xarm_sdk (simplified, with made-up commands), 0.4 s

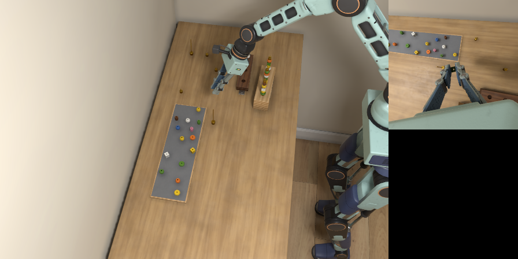R 639 -80 146, 41 16 -90, 37 -93 0, 15. Base. Camera 483 1000 1468, 13 -55 -83, -98 -18 -3
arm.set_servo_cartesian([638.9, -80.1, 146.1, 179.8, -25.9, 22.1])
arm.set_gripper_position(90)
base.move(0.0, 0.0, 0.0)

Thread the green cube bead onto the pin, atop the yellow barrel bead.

arm.set_servo_cartesian([605.5, -178.1, 147.3, 179.6, -25.4, 14.2])
arm.set_gripper_position(73)
